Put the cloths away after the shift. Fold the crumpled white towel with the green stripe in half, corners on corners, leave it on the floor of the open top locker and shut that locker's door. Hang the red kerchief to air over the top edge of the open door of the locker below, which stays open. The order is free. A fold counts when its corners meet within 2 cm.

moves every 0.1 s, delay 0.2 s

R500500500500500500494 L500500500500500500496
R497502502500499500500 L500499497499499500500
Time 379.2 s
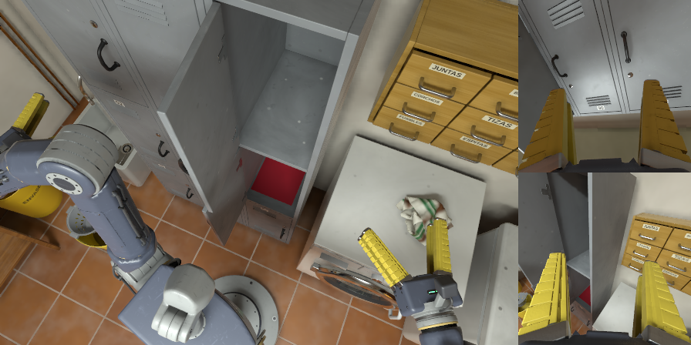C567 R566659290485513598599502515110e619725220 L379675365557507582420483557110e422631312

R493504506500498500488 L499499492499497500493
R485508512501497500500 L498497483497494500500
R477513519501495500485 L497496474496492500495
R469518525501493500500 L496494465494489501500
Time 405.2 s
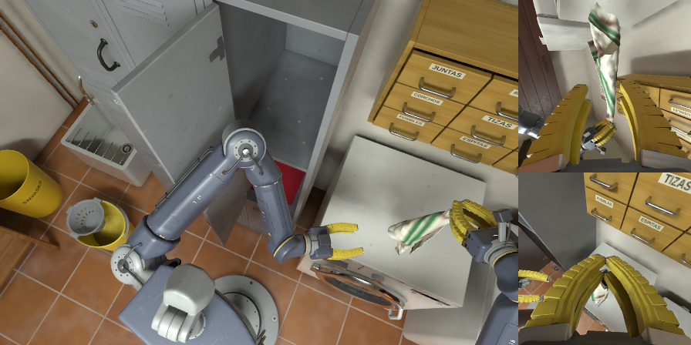C567 R625707315489553584599500513000e620740209 L573764306596524512488499599051e489686350

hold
R500498501 L500500500513503502500e501495494
R499496502500502500500 L500500500527507504500e501496496
R498492503501504500500 L501500500540510505500e500500500
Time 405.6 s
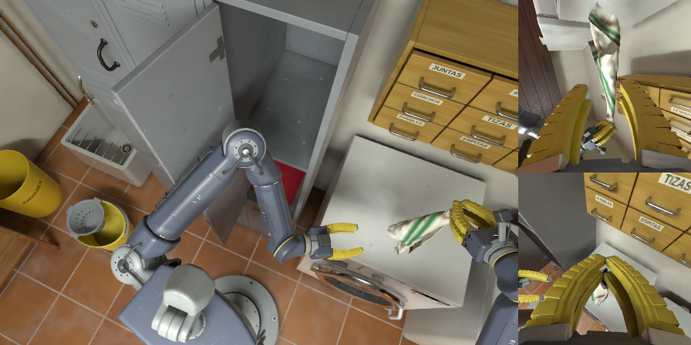C567 R625707315489553584599500513000e620740209 L573764306596524512489493599051e489686349

R496488504501506500500 L500500501548512506500e499503504
R496485505501507500500 L500500500552513507500e500500500
R495483506501508500500 L500499500553513507500e501496496
R495482506501509500500 L500500500553513507500e501498497
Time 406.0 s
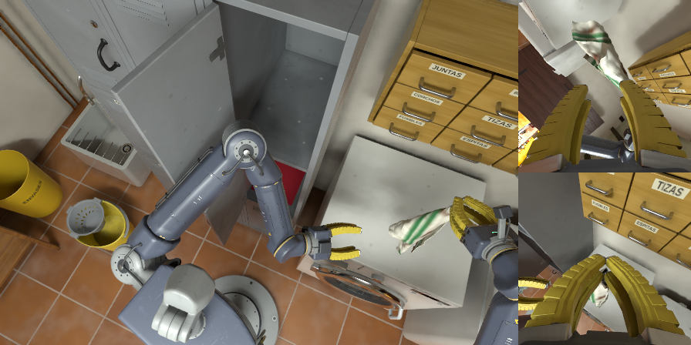C567 R624702316496552585600500505000e620737211 L574764306596524512507433574051e489686349

R495482507502509499500 L500500500553513507500e500501501
R495482506502509499500 L500500500553513508500e499503504
R495483506501509500500 L500500500553513508500e499503504
R495482506501509500500 L500500500550512507500e501497496
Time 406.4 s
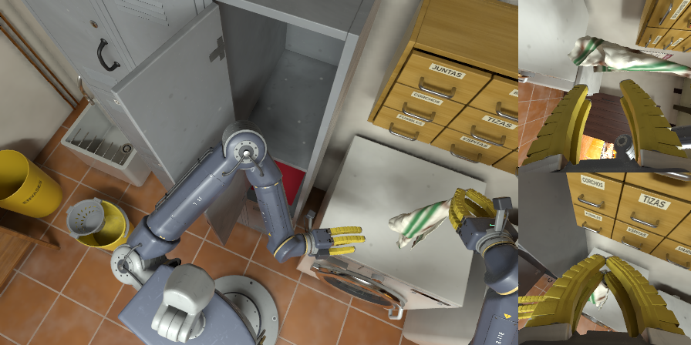C567 R622695319507550586600499492000e620732215 L574764306596524512523403503051e489685349

R495482507501509500500 L501500500545511505497e505488484
R496482506501509500500 L507500500531506503500e509490480
R495482506502509500500 L515501501518501500496e512500484
R495482506502509500500 L525502504514498498500e515514492
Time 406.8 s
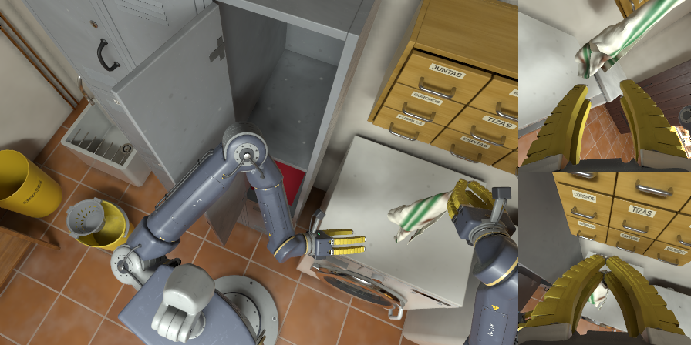C567 R620687322518549585598500479000e620726219 L575764306597523512526422443051e491682344

R496483506501509499500 L531503504516498496500e519521493
R496485506501508499500 L534503504517497496497e520526494
R496487505501507500500 L533503505517497496500e520524491
R497490503501505500500 L528503504514498496500e517518489
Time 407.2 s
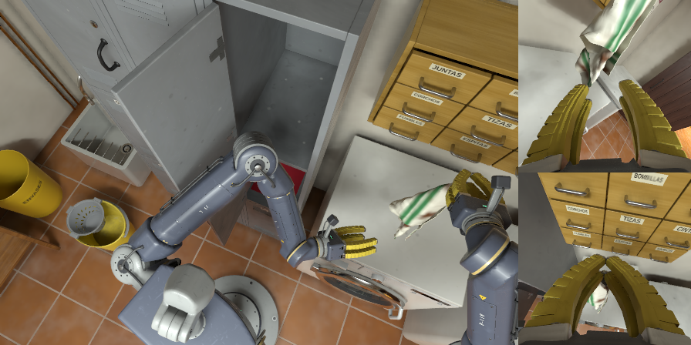C567 R618680324529547583594500467000e618719224 L587765307597515520524436427047e498690341

R498493502 L520501502511499497500e511515494
R499497501500501500500 L510500501e505510500
hold
L500500500500500500500
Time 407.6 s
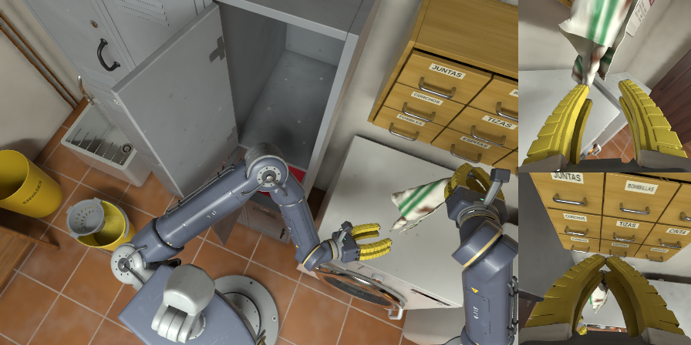C567 R617677326533547582593500462000e617716226 L596766308597507523524447418047e503696338

hold
hold
hold
hold
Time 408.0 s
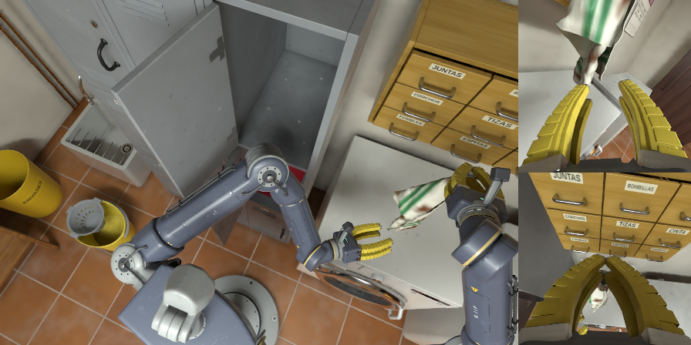C567 R617677326533547582593500462000e617716226 L596766308597507524524447418047e503696338

hold
hold
hold
hold
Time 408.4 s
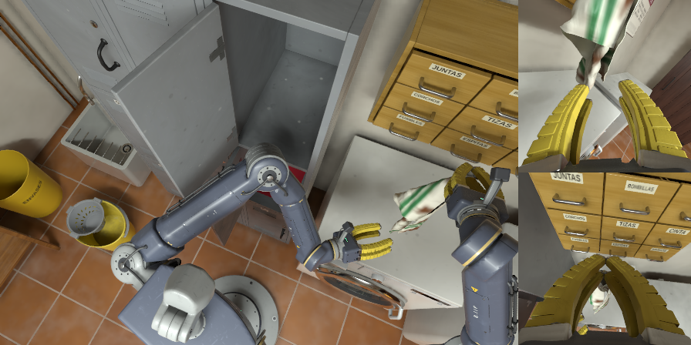C567 R617677326533547582593500462000e617716226 L596766308597507523524447418047e503696338

hold
hold
L505500501500499500497
L510501502
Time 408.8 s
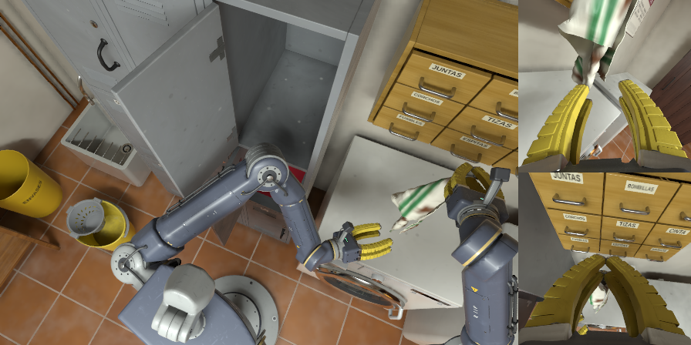C567 R617677326533547582593500462000e617716226 L596766308597507523524447418047e503696338

L515501503500499500500
L518501504500499500494
L520501504500498500500
L520501504500498500497e506511499
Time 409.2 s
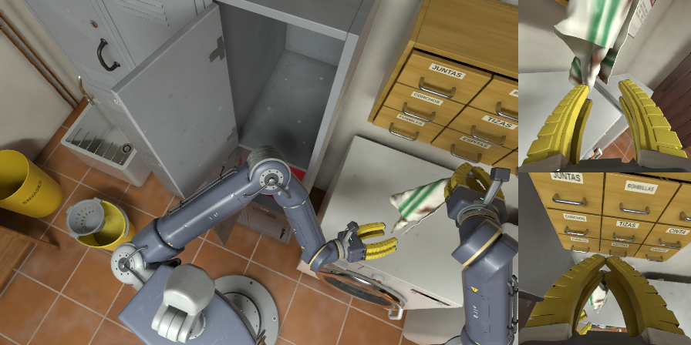C567 R617677326533547582593500462000e617716226 L602766310597507525525447419043e505697336

L520501504500498500500e505512500
R500500500 L520501505e505509497
L516501503500499500500
L511501502
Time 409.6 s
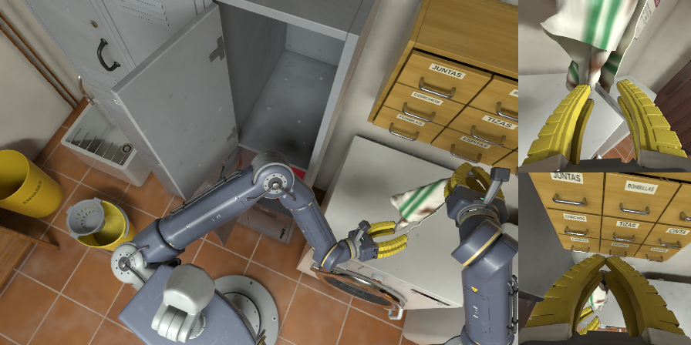C567 R617677326533547582593500462000e617716226 L610766311596507528527447420042e507701334

L505501501
L502500500
hold
L500500500500500500460
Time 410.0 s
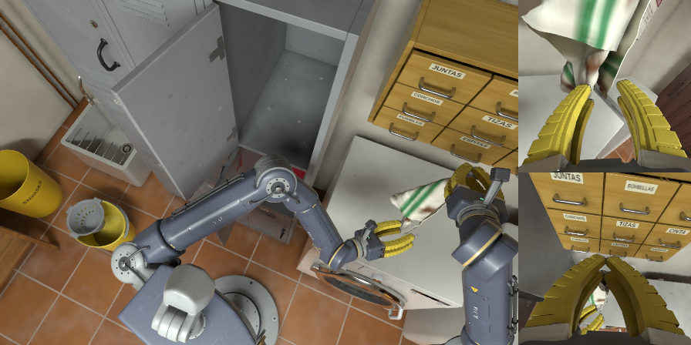C567 R617677325533547582593500462000e617716226 L614767312596507528528447420042e508702333

L500500500500500500460
L500500500500500500460
L500500500500500500461
hold
